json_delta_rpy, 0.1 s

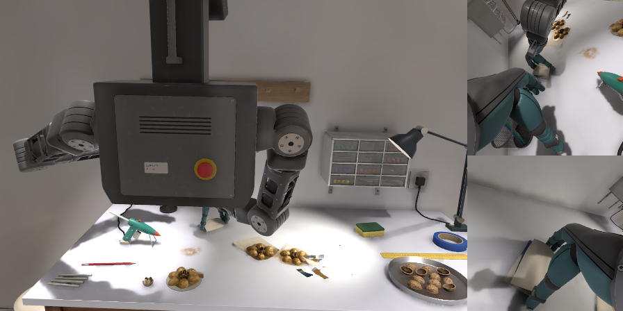R 506 -20 770, 1 -1 -100, 71 -71 2, 96, tips 15 -11 123, 21 101 125, 4 101 125, -12 94 122. L 503 240 890, -1 6 -100, -4 100 6, 96, tips 15 11 124, 21 -104 124, 4 -105 125, -13 -105 122. Base. Camera -762 -145 1395, 97 4 -25, 4 -100 2

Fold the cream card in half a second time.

{"right": {"position": {"x": -0.1, "y": -0.1, "z": 5.6}, "grip": 0.83}}
